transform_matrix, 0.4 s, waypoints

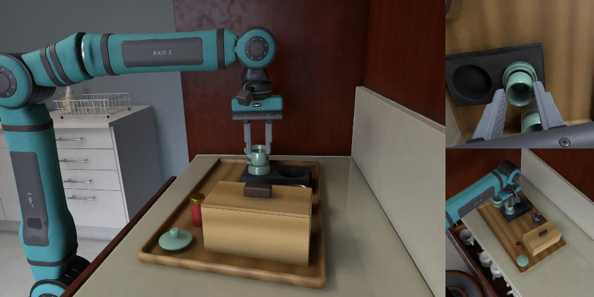R 626 112 95, 0 0 -100, -100 -9 0, 34. Camera 736 -555 311, -27 91 -30, 96 27 -6
matrix: 0.088 -0.996 0.001 0.626 -0.996 -0.088 0.003 0.112 -0.003 -0.002 -1.000 0.095; gripper: 0.034

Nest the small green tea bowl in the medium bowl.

matrix: 0.085 -0.996 0.002 0.626 -0.996 -0.085 0.000 0.112 0.000 -0.002 -1.000 0.069; gripper: 0.029
